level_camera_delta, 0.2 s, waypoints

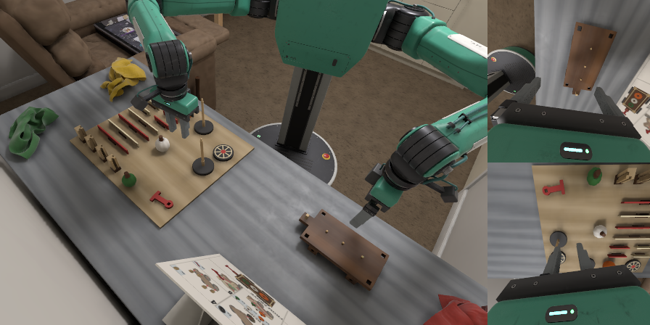R -138 549 549, 0 100 -1, -86 0 51, 32. L 325 563 343, -9 99 6, -64 -1 -77, 110. Camera 724, 5 78 63, 100 -6 0

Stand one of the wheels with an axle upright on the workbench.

R518501501500501500500 L500500500
